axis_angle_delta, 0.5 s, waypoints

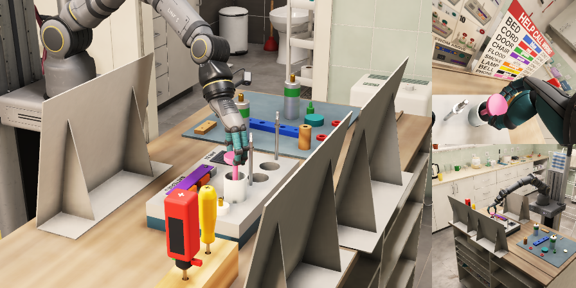R 620 -200 158, 0 1 -100, 70 -71 -1, 41, tips 13 11 105, 20 65 106, 5 64 105. Base. Camera 1126 -1283 689, -41 82 -39, 90 45 -1

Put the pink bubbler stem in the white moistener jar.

position: 0.0 -0.1 -2.7; rotation: -0.48 -0.88 0.00 0.3; gripper: 2.6; thumb: 0.0 1.2 -0.1; index: -0.1 -0.7 -0.1; middle: 0.0 -0.5 -0.1
